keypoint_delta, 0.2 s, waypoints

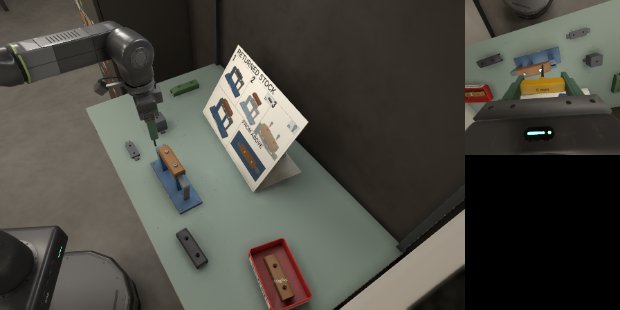R -208 604 587, 0 100 0, -39 0 92, 75. Base. Camera 865, 2 78 63, 100 -2 0

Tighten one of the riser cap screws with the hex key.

R505503500496499510505499492 B500500500
